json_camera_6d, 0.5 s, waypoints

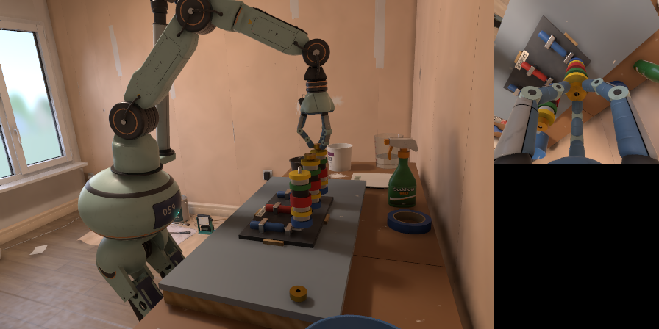R 209 -62 950, 9 96 26, 98 -3 -21, 25, tips 0 -20 146, 18 7 146, -18 12 146. Base. Camera 1196, -8 -96 -25
{"arm": {"position": [0.209, -0.062, 0.950], "rotation": [0.194, -0.270, 0.943, 0.977, -0.031, -0.210], "gripper": 0.025, "thumb": [0.000, -0.020, 0.146], "index": [0.018, 0.007, 0.146], "middle": [-0.018, 0.012, 0.146]}, "base": [0.000, 0.000, 0.000]}

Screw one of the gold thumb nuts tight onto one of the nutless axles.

{"arm": {"position": [0.208, -0.062, 0.948], "rotation": [0.981, -0.125, 0.150, 0.177, 0.235, -0.956], "gripper": 0.010, "thumb": [0.000, -0.012, 0.143], "index": [0.003, 0.003, 0.139], "middle": [-0.006, 0.003, 0.140]}, "base": [0.000, 0.000, 0.000]}
